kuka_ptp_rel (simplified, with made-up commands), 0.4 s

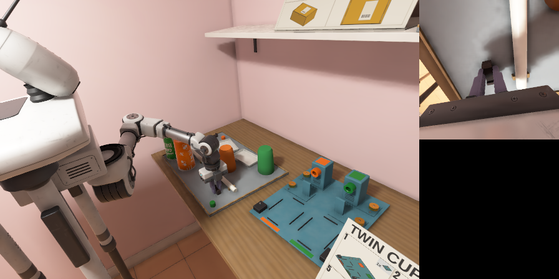R joints -70 96 98 131 -90 -80 30, 601 37 824, 0 0 -100, 100 0 0, 17. Torso joints 597. Base. Camera 271 -697 1508, 37 80 -48, 86 -48 -15

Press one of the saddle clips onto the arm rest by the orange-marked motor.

PTP_REL {A1 1.11, A2 2.77, A3 -4.75, A4 -0.87, A5 -5.39, A6 -1.91, A7 -0.03}
GRIP(0.2)
